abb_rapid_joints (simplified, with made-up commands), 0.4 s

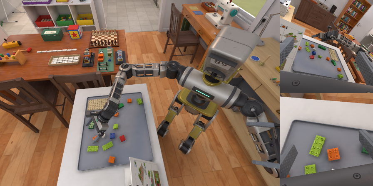R joints 79 59 -79 89 -134 64 60, 615 -395 133, 66 -26 -71, -37 -93 0, 110. L joints 37 48 27 131 -68 78 20, 329 213 431, 49 -87 -7, -81 -49 32, 110. Torso joints 355. Base. Camera 676 -11 869, -49 -36 -79, -61 79 2
T_ROB_R: MoveAbsJ [78.7,58.7,-79.4,89.1,-133.5,64.5,60.2], v10, fine, tool0;
T_ROB_R: g_MoveTo 110.0;
T_ROB_L: MoveAbsJ [37.1,48.3,27.5,130.6,-68.3,77.9,19.8], v10, fine, tool0;
T_ROB_L: g_MoveTo 110.0;
Set_torso [354.9];
Set_base [0.0,0.0,0.0];

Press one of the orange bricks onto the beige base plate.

T_ROB_R: MoveAbsJ [73.1,57.7,-80.6,87.4,-138.4,59.4,64.2], v150, fine, tool0;
T_ROB_R: g_MoveTo 45.2;
Set_base [-0.1,0.0,0.0];
